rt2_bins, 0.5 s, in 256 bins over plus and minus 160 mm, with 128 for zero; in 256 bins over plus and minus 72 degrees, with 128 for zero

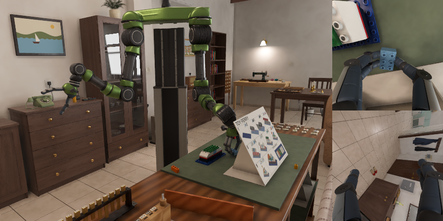R 467 -592 1136, 61 -60 -52, 36 -38 85, 126, tips 0 -75 146, 12 74 147, -12 74 147. L 373 406 844, 0 0 -100, -65 76 0, 25, tips 0 21 144, 12 -21 146, -12 -22 146. Base. Camera 1692 222 1350, -97 -14 -20, -14 99 -3

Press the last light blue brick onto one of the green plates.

0 128 128 128 128 128 128 0 128 128 128 128 128 128 128 128 128 199 81 147 126 130 124 234 128 128 128 128 128 128 128 128 128 128 128 128
